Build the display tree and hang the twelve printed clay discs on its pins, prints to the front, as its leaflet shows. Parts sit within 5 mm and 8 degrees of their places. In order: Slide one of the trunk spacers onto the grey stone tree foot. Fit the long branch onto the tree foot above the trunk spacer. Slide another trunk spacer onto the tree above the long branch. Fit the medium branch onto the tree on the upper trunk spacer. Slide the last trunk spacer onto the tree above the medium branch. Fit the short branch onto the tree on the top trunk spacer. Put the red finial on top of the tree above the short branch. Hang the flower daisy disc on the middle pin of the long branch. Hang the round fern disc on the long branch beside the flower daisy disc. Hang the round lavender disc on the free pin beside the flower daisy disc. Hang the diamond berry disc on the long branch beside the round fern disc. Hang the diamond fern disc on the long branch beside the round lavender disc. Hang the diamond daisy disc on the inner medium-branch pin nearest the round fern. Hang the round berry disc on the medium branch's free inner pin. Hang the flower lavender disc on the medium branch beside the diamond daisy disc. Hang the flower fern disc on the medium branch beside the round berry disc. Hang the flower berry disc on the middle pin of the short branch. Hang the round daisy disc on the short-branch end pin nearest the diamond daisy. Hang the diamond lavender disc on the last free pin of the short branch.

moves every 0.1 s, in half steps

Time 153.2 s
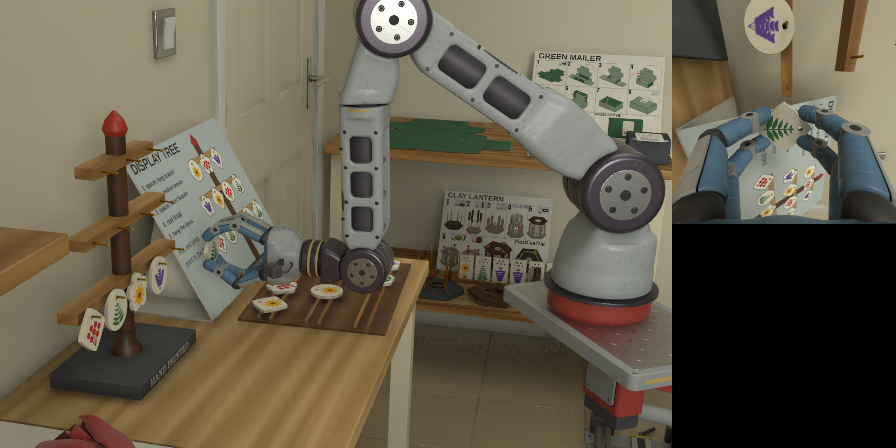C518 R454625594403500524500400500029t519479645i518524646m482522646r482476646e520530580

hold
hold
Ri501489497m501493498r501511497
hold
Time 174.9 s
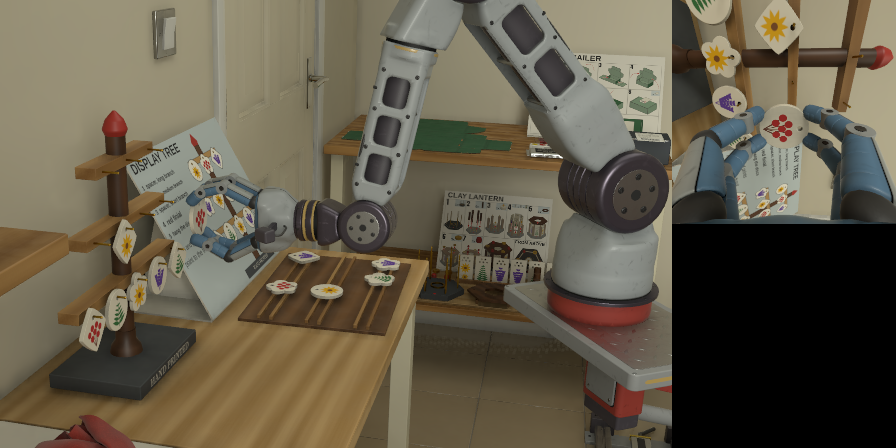C518 R451603568403504523495400499042t519471646i518529646m482529646r482471646e540511562

R467498485499500508500
R484500495
hold
hold
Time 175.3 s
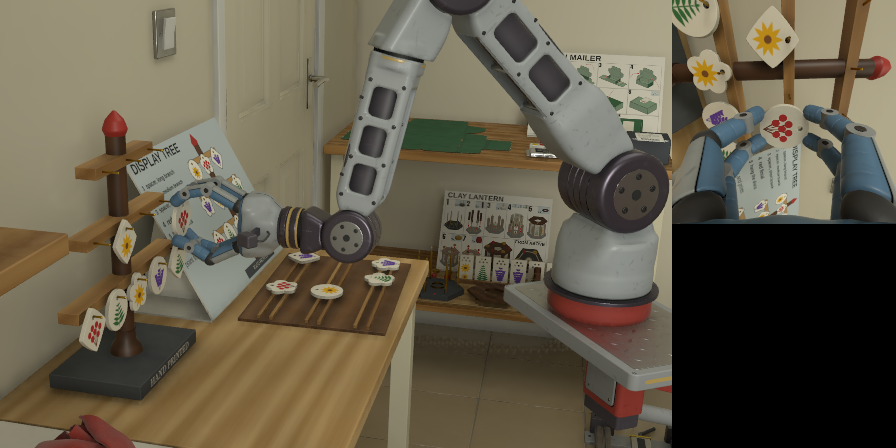C518 R447603566403501523499400500042t519471646i518529646m482529646r482471646e537513560

hold
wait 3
R492504489
R482508479
R474512472
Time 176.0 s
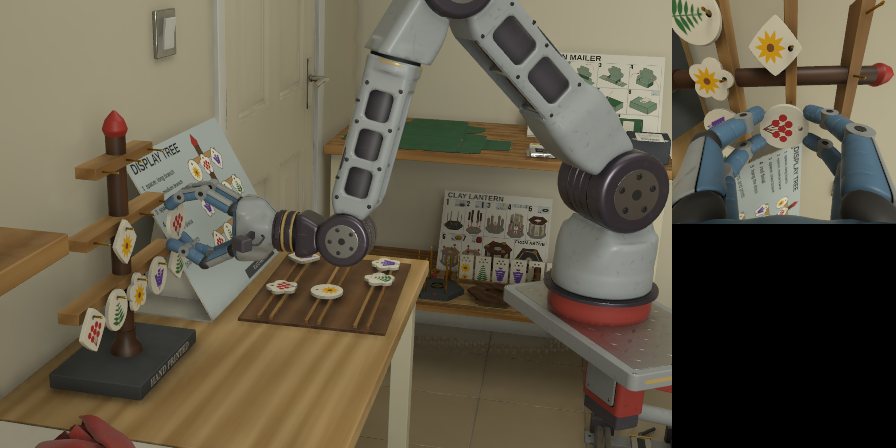C518 R444604563403501523499400500042t519471646i518529646m482529646r482471646e536514559

R472512476
R474510485
R476504498501498502500
R478500504
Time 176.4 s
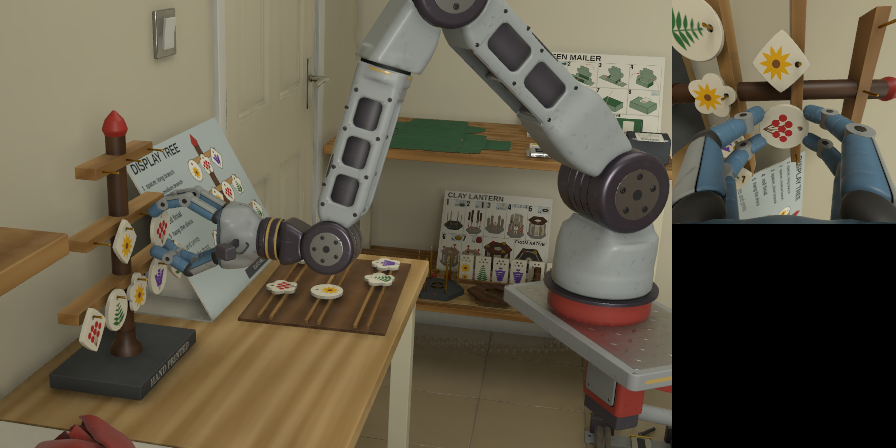C518 R439606561403500522500400500042t519471646i518529646m482529646r482471646e534517557

R478500507
R481500504
R481500504
R490500503
